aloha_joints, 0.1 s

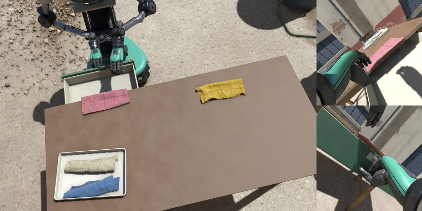R joints 3 28 -58 106 -69 -58 90, 409 -49 700, 62 -3 -78, 79 4 62, 0, tips 15 40 123, 17 52 125, 4 50 125, -13 55 121, -29 52 110. L joints 26 27 -34 115 4 -55 32, 566 66 869, 43 -13 -89, -86 25 -45, 44, tips 15 -17 125, 21 -76 125, 4 -76 125, -13 -77 121, -27 -78 109. Torso joints 229. Base. Camera 1448 234 2154, -42 2 -91, 20 98 -7
[0.461, 0.464, -0.596, 1.999, 0.078, -0.958, 0.551, 0.46, 0.015, -0.017, 0.125, 0.021, -0.076, 0.125, 0.004, -0.076, 0.125, -0.013, -0.077, 0.121, -0.027, -0.078, 0.109, 0.046, 0.481, -1.007, 1.858, -1.208, -1.019, 1.571, 0.00, 0.015, 0.040, 0.123, 0.017, 0.052, 0.125, 0.004, 0.050, 0.125, -0.013, 0.055, 0.121, -0.029, 0.052, 0.110, 0.229, 0.000, 0.000, 0.000]

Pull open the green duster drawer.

[0.458, 0.465, -0.596, 2.003, 0.077, -0.958, 0.552, 0.46, 0.015, -0.017, 0.125, 0.021, -0.076, 0.125, 0.004, -0.076, 0.125, -0.013, -0.077, 0.121, -0.027, -0.078, 0.109, 0.027, 0.491, -1.010, 1.888, -1.195, -1.026, 1.558, 0.00, 0.018, 0.065, 0.111, 0.019, 0.037, 0.118, 0.005, 0.045, 0.121, -0.012, 0.052, 0.120, -0.027, 0.049, 0.109, 0.229, 0.000, 0.000, 0.000]
